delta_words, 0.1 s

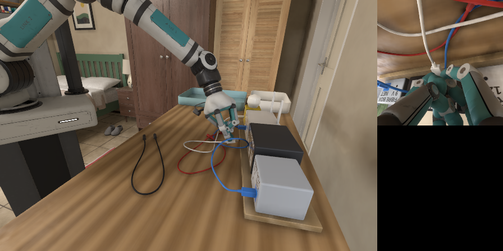R 138 270 533, 35 85 -38, 93 -37 2, 24, tips 0 32 89, 9 2 142, -3 -11 124, 8 -14 107, -12 -6 145. Base. Camera 1162, 0 40 92, 100 -1 0

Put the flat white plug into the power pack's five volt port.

R left 34 up 3 away 12 tipaway 1 ccw 4 tipleft 1 open 8t500496511i484498490m490494484r504497486l517506488 B500500500
